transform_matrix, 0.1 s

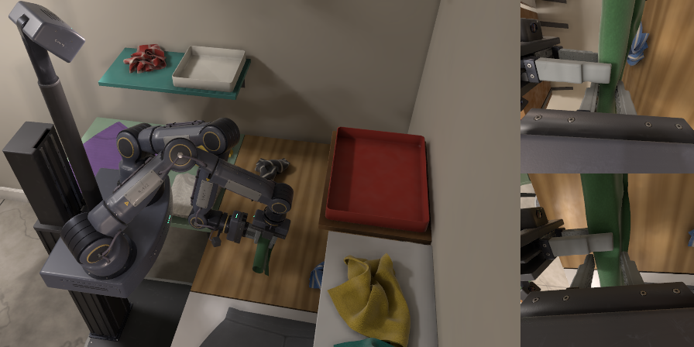R 510 17 910, -24 1 -97, 97 -6 -24, 39. L 509 50 901, 98 -6 -21, -21 1 -98, 23. Base. Camera 681 -927 2154, -13 70 -70, 99 16 -2
right matrix: 0.061 0.969 -0.239 0.510 0.998 -0.060 0.011 0.017 -0.003 -0.239 -0.971 0.910; gripper: 0.039
left matrix: -0.059 -0.211 0.976 0.509 -0.998 0.015 -0.057 0.050 -0.002 -0.977 -0.211 0.901; gripper: 0.023
base: 0.000 0.000 0.000

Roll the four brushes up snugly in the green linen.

right matrix: 0.062 0.969 -0.238 0.508 0.998 -0.061 0.012 0.017 -0.003 -0.238 -0.971 0.907
left matrix: -0.058 -0.210 0.976 0.509 -0.998 0.015 -0.057 0.050 -0.002 -0.978 -0.211 0.901; gripper: 0.020
